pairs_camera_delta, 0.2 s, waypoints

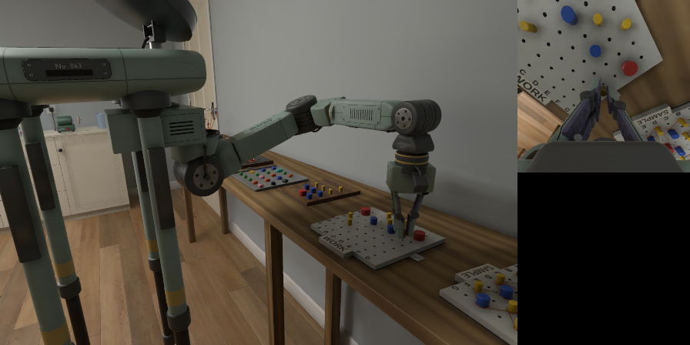R 326 123 695, 4 96 28, 98 2 -20, 9. Base. Camera 383, -4 -96 -28

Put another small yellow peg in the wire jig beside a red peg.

position x=+0 y=+7 z=+2 rotation rx=+0.0 ry=-0.5 rz=-0.3 grip=-9 | base forward=+0 left=+0 turn_left=+0.0
